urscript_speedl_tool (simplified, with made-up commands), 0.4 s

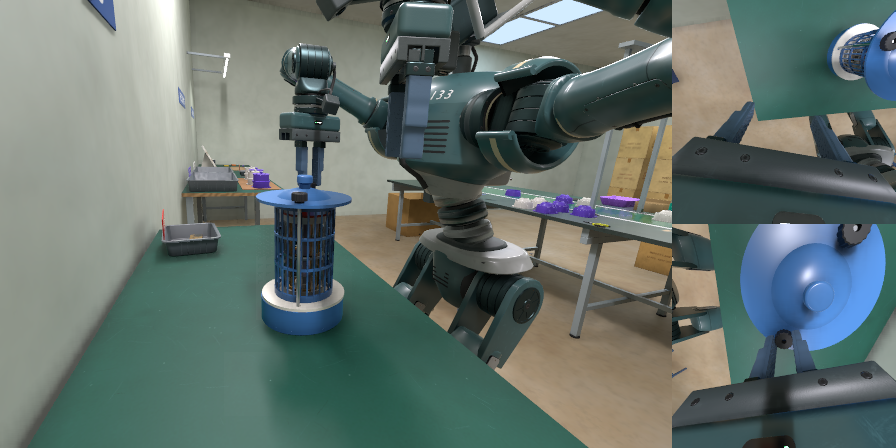R -49 67 634, 0 100 0, -76 0 -65, 23. L 73 -2 366, 0 100 -1, -1 1 100, 80. Base. Camera 320, 1 24 97, 100 -4 0

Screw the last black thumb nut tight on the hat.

right: speedl(in_tool([-0.002, 0.002, 0.001, 0.00, 0.00, 1.97]), a=5)
right: rq_move(255)
left: speedl(in_tool([0.000, 0.000, 0.000, 0.00, 0.00, 0.00]), a=5)
left: rq_move(71)
set_base([0.000, 0.000, 0.000])
